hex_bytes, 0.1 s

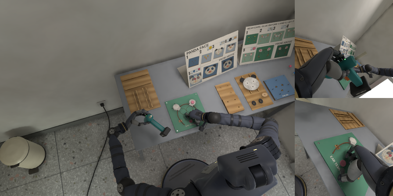R 285 1428 442, -10 99 -10, -74 0 67, 25, tips 16 19 106, 17 75 107, 6 44 74, -10 40 66, -21 39 60. L -13 1231 396, 99 12 -7, -9 15 -99, 35, tips 15 -24 124, 20 -74 125, 4 -75 125, -13 -75 122, -28 -71 109. Base. Camera 1440, -1 92 40, 100 1 0

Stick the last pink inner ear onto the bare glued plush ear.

7FD80280F800800800C6B80583D7FB8067CE7EF8008007E58008007E58007F37F1800800800800800800CA4800800800800800800800800800800800800800800800800800800
